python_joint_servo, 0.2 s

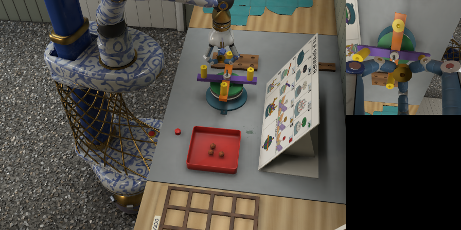R joints 47 35 68 94 -34 75 -148, 513 2 193, -1 -1 -100, -100 7 1, 25, tips 0 -22 132, 17 9 131, -17 9 131. Torso joints 495. Base. Camera 983 -1106 1228, -36 58 -73, 89 46 -7
arm.servo_j([0.818, 0.611, 1.195, 1.649, -0.592, 1.309, -2.590])
arm.gripper.move(0.025)
arm.move_thumb(0.000, -0.022, 0.132)
arm.move_index(0.017, 0.009, 0.131)
arm.move_middle(-0.017, 0.009, 0.131)
torso.move(0.495)
base.move(0.000, 0.000, 0.000)

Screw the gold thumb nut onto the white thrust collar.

arm.servo_j([0.750, 0.669, 1.193, 1.628, -0.649, 1.302, -2.677])
arm.gripper.move(0.010)
arm.move_thumb(0.000, -0.014, 0.128)
arm.move_index(0.004, 0.002, 0.123)
arm.move_middle(-0.005, 0.003, 0.123)
